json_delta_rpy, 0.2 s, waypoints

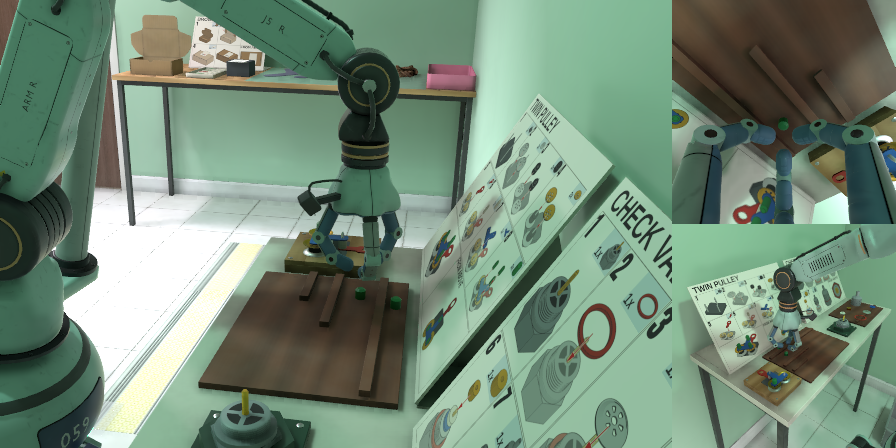R 431 101 46, 1 1 -100, -44 90 0, 22, tips 0 -19 132, 16 9 133, -16 9 132. Base. Camera 598 -665 397, -24 91 -34, 96 27 3

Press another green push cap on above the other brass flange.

{"arm": {"position": {"x": -0.6, "y": -0.8, "z": -12.0}, "thumb": {"thumb_x": 0.0, "thumb_y": 0.0, "thumb_z": -0.1}, "index": {"index_x": -0.1, "index_y": -0.2, "index_z": -0.4}, "middle": {"middle_x": -0.3, "middle_y": 0.1, "middle_z": 0.2}}, "base": {"forward": -0.1, "left": -0.1, "turn_left": 0.0}}
